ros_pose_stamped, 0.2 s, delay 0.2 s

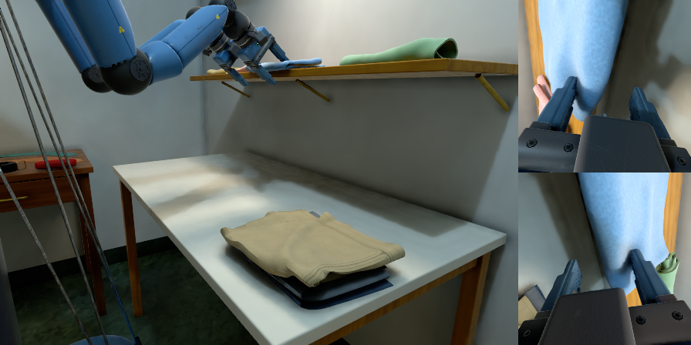R 647 -75 396, 78 0 -63, 63 0 78, 65. L 646 79 394, 77 0 -64, -64 0 -77, 68. Base. Camera 59 -899 350, 52 82 -25, 84 -54 0
right_pose: {position: {x: 0.6469, y: -0.0755, z: 0.3956}, orientation: {x: 0.640, y: 0.636, z: 0.304, w: 0.304}}
right_gripper: {position: 0.0653}
left_pose: {position: {x: 0.6460, y: 0.0786, z: 0.3941}, orientation: {x: -0.638, y: 0.641, z: -0.302, w: 0.302}}
left_gripper: {position: 0.0684}
base: {forward: 0.0000, left: 0.0000, turn_left: 0.000}

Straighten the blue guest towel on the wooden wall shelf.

right_pose: {position: {x: 0.6552, y: -0.0751, z: 0.4020}, orientation: {x: 0.638, y: 0.636, z: 0.306, w: 0.309}}
right_gripper: {position: 0.0579}
left_pose: {position: {x: 0.6538, y: 0.0786, z: 0.4006}, orientation: {x: -0.637, y: 0.638, z: -0.307, w: 0.304}}
left_gripper: {position: 0.0610}
base: {forward: 0.0001, left: 0.0001, turn_left: 0.000}
